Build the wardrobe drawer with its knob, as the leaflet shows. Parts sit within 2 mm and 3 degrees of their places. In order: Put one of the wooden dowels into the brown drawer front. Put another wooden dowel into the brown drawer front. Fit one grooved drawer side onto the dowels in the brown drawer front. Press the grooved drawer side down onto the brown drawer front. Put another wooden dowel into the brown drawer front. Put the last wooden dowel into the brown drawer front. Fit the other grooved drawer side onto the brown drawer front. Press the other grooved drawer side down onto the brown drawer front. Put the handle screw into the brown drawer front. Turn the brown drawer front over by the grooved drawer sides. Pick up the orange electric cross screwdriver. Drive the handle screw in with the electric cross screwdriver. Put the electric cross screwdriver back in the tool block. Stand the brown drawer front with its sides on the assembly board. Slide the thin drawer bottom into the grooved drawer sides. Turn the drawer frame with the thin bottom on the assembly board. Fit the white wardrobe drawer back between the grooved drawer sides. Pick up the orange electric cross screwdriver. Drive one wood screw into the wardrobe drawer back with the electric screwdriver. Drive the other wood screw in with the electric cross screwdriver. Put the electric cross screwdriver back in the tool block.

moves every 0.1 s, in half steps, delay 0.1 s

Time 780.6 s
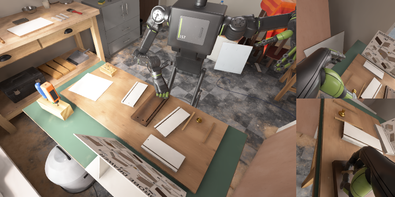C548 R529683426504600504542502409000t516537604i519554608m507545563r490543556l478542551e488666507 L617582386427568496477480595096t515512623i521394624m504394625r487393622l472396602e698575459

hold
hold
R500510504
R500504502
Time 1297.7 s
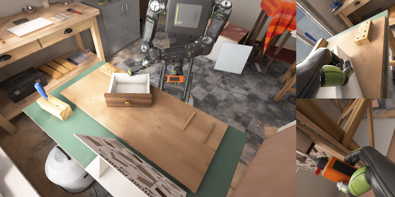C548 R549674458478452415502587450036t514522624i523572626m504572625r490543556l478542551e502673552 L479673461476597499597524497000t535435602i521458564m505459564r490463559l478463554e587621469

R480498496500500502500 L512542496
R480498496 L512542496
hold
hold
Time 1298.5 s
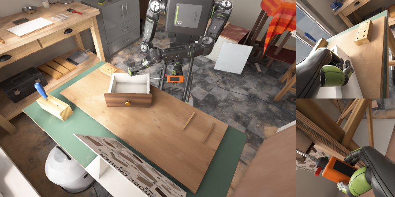C548 R549674458479453414503587451036t513522624i523572625m504572625r490543556l478542551e501673553 L479673461476597499597524497000t535435602i521458564m505459565r490463559l478463554e587621469

R480498496 Lm500502495
hold
hold
L512542498m500502495
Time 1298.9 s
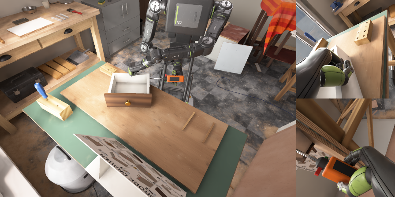C548 R549674458479453414503587451036t513522624i523572625m504572625r490543556l478542551e501673553 L479673461476597499597524497000t535435602i521458564m505460564r490463559l478463554e587621469

hold
hold
hold
hold
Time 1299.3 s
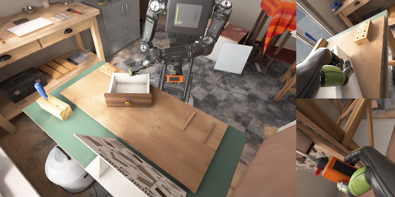C548 R549674458479453414503587451036t513522624i523572625m504572625r490543556l478542551e501673553 L479673461476597499597524497000t535435602i521458564m505460562r490463559l478463554e587621468

L510542496
hold
Lm500501498
R480498496
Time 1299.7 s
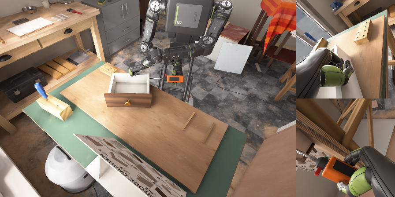C548 R549674458479453414503587451036t513522624i523572625m504572625r490543556l478542551e501673553 L480673461476597498597524497000t535435602i521458564m505461562r490463559l478463554e588621468

Lm500500499
Rt508543481i498478494 L510542498
Lm500500499
Lm500500499
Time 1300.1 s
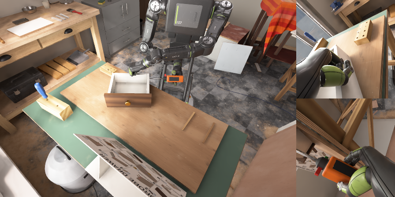C548 R548674458479453414503587451036t513522624i522572625m504572625r490543556l478542551e500673553 L480673461476597499597524497000t535435602i521458564m505461562r490463559l478463554e588621468

Lm500499500
hold
Lm500500501
hold
L508542498
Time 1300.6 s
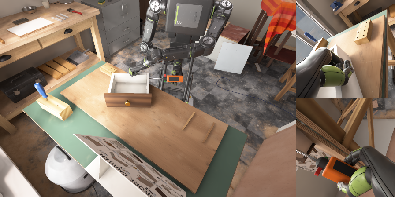C548 R548674458479453415503587451036t513522624i522572625m504572625r490543556l478542551e500673553 L480673461476597498597524497000t535435602i521458564m505460563r490463559l478462554e588621468

R484500498
hold
L510542498
R484498496
hold
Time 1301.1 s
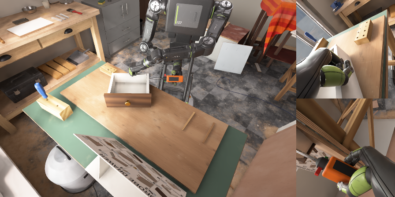C548 R548674458479453415503587451036t513522624i522572625m504572625r490543556l478542551e500673553 L480673461476597499597524497000t535435602i521458564m505459565r490463559l478462554e588621468

hold
hold
Lm500501498
hold
hold
hold
L510542498m500502497
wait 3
R482498498
Lm500501496
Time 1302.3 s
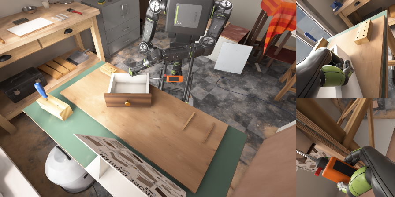C548 R548674458479453415503587451036t513522624i522572625m504572625r490543556l478542551e500673553 L480673461476597499597524497000t535435602i521458564m505460565r490463559l478463554e588621468

hold
R484498496
R488498496
R490498496 L508544496
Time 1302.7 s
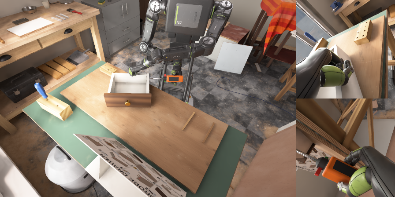C548 R548674458479453414503587451036t513522624i522572625m504572625r490543556l478542551e500673553 L480673461476597499597524497000t535435602i521458564m505459565r490463559l478463554e588621468

R494500498
R496500498498502500500 L508544498
R496498498 L508544498m500501497
hold
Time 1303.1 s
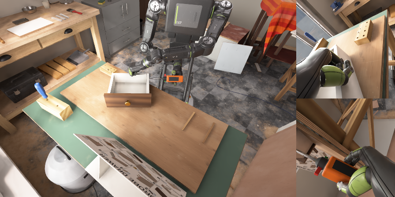C548 R548675458478452415502587451036t514522624i522572625m504572625r490543556l478542551e501673553 L479673461476597498597524497000t535435602i521458564m505460563r490463559l478462554e588621468

hold
Lm500500499
hold
hold
R494500498
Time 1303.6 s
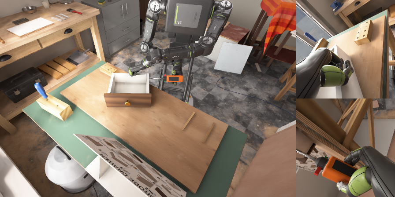C548 R548674458478452415502587451036t514522624i523572625m504572625r490543556l478542551e501673553 L479673461476597498597524497000t535435602i521458564m505460562r490463559l478462554e588621468

R492500498 Lm500500499
R490498498 L512544498m501500500
R488498498500498502500
R486498498e484496496 L512544498
R484498498 L512544498m500501500
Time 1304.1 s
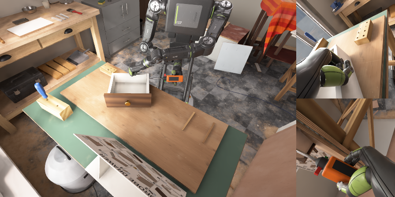C548 R548675458479453414502587451036t514522624i522572625m504572625r490543556l478542551e500673553 L480673461476597498597524497000t535435602i521458564m506459564r490463559l478463554e588621468

R484498496498500500500 Lm499501499
R484498496
L510544498
hold
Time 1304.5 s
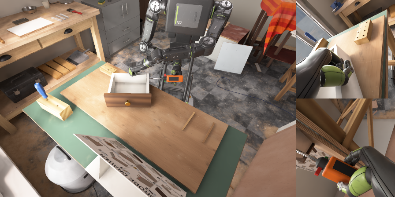C548 R548674458480453414503587451036t513522624i522572625m504572625r490543556l478542551e499672553 L480673461476597498597524497000t535435602i521458564m505459565r490463559l478462554e588621468

hold
Lm500501497
hold
R486498498
R488498498
R490498498 L508544498m500502497
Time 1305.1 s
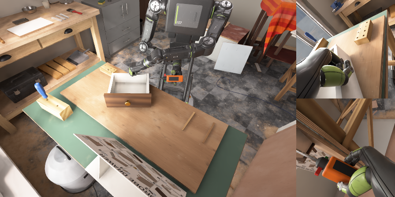C548 R548674459480453414503587451036t513522624i522572625m504572625r490543556l478542551e499672553 L480673461476597499597524497000t535435602i521458564m505459565r490463559l478463554e588621468

R492500498
R494500498 L508544498m500501497
L508544498m500501497
hold
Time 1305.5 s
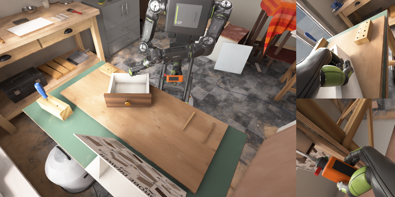C548 R548675459479452414503587451036t514522624i522572625m504572625r490543556l478542551e500673553 L480673461476597498597524497000t535435602i521458564m505460564r490463559l478462554e588621468

hold
hold
R492498496
R490498496 Lm500500499
hold
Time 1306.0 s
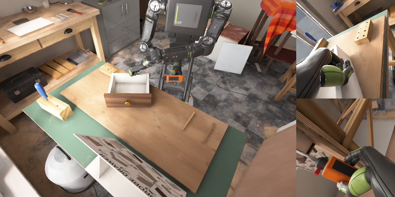C548 R548675459479453414503587451036t514522624i522572625m504572625r490543556l478542551e500673553 L479673461476597498597524497000t535435602i521458564m505460563r490463559l478463554e588621468

R488498496 L512544498
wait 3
R488498496
L512544498
R486498496
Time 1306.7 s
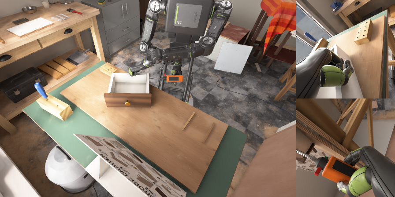C548 R548675459480453414503587451036t514522624i522572625m504572625r490543556l478542551e499672553 L480673461476597498597524497000t535435602i521458564m505460564r490463559l478462554e588621468

hold
R486498496 Lm500501498
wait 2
L512544498
R484498496
L512544498
R482496496
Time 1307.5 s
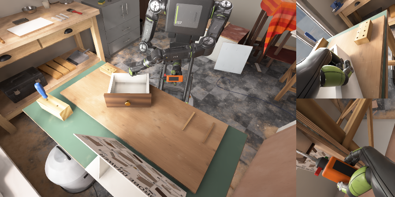C548 R548675459480453414503587451036t513522624i522572625m504572625r490543556l478542551e499672553 L480673461476597499597524497000t535435602i521458564m505459565r490463559l478463554e589621468

L514544498m500502497
hold
Lm500502496
hold
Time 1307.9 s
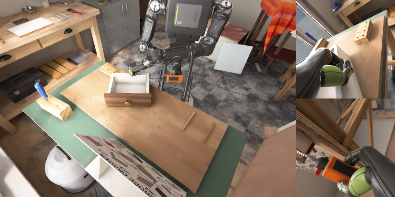C548 R548674459480453414503587451036t513522624i522572625m504572625r490543556l478542551e499672553 L481673461476597499597524497000t535435602i521458564m505459565r490463559l478462554e589621468

Lm500502495
hold
hold
hold
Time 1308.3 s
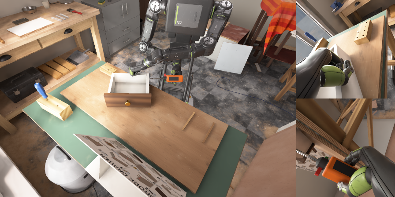C548 R548674459480453414503587451036t513522624i522572625m504572625r490543556l478542551e499672553 L481673461476597499597524497000t535435602i521458564m505460564r490463559l478462554e589621468

R486498496 L508544496
R490498496
R494500498 L506544498
R494500498 Lm500500498
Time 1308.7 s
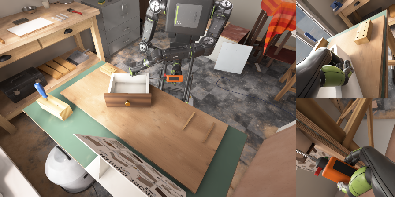C548 R548674459480453414503587451036t513522624i522572625m504572625r490543556l478542551e500673553 L480673461476597498597524497000t535435602i521458564m505461563r490463559l478463554e588621468

R494498498500502502500 L508544498m500500498
L508544498
R494498496 Lm500500499
Rt506543481m501478491 Lm500500501
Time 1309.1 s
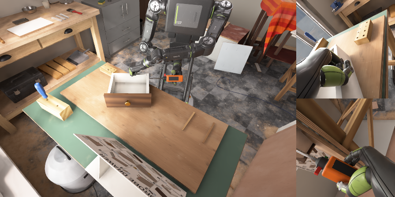C548 R548674459479453414502587451036t514522624i522572625m504572625r490543556l478542551e500673554 L480673461476597498597524497000t535435602i521458564m505461561r490463559l478462554e588621468

Lm500499501
Lm500499502
R494498498 Lm500500501
Lm500500501
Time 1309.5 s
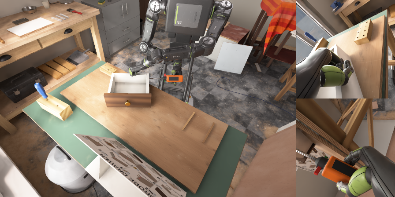C548 R548675459479453414502587451036t515522624i523572626m505572625r490543556l478542551e500673553 L480673461476597498597524497000t535435602i521458564m505460562r490463559l478463554e588621468

R496498498 L506542498m500500502
L504538498502500492500
R498498498 L504532500m500499502
L504524500502500494500e498500502
L502512502502500496500m500499503
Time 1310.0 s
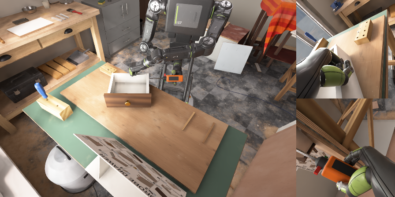C548 R548674459479453415502587451036t515522624i523573626m506572625r490543556l478542551e500673553 L480673461476597498597524497000t535435602i521458564m505461562r490463559l478462554e589621468

L502502502m500499503
L498484504500500498500
L496466504m500499502
L494446506500500502500m500500499
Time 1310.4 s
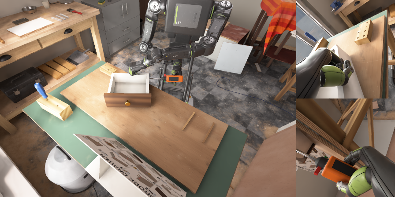C548 R548675458479453414502587451036t515522624i523572626m506572625r490543556l478542551e501673553 L480671461477597498597523497000t535435602i521458564m505459565r490463559l478462554e589619467

Rt504543481 L494436506
L494434504
L494436504
L496452502e494470496
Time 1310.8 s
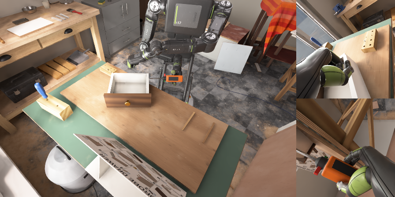C548 R548675459479453415502587451036t515522624i523573626m506572625r490543556l478542551e501673554 L478658462476597498597524497000t535435602i521458564m505460564r490463559l478462554e589613465

L496468502e494476498
L500484502
L502494502
hold
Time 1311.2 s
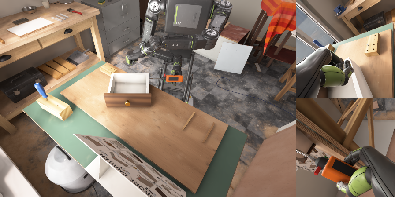C548 R548675459479453414502587451036t514522624i523573626m506572625r490543556l478542551e501673554 L477653462476597498597524497000t535435602i521458564m505460564r490463559l478462554e588608465

hold
hold
hold
R502496502
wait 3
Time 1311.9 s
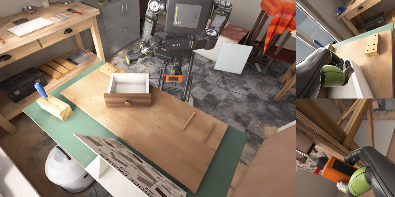C548 R548674459479453414502587451036t514522624i523573626m506572625r490543556l478542551e501673554 L477653462476597498597524497000t535435602i521458564m505460564r490463559l478462554e588608465

Lt499506506i499505512m500501504r500500501
Lt498526519i500500540m500500524r500505511l501502504
Lt487555524i501470559m499474553r499491546l501502528
Lt486561515i503439549m499441554r496454561l498478550
Lt483551502i500438521m499443534r498429547l492440545
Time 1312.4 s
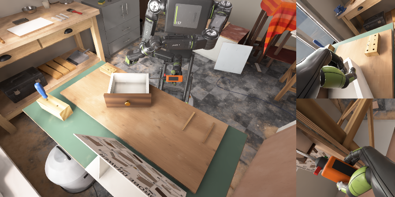C548 R548674459479453414502587451036t514522624i523573626m506572625r490543556l478542551e501673554 L477653462476597498597524497000t533461621i521459604m505459591r490468575l479466563e588608465

Lt490529496i500462500m500463509r498439517l494437521
Li499485497m500481500r500473501l497455496
Lr500490498
Lt499498501i500503501m500502500r500500499l500497499
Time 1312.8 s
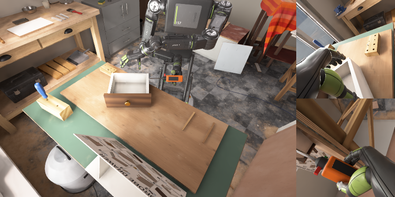C548 R548674459479453414502587451036t514522624i523573626m506572625r490543556l478542551e501673554 L477653462476597498597524497096t516511623i521395624m504400626r487397622l472404606e588608465

L502496502500498500500t499489501i500512501m500512500r500510499l500511504
L504496502504494502500t499488501i500511500l500510504
L504496502508486504500t500487501i500510500m500511500r500512500
L506498500510476504500i500509500m500512500r500512500l500513501
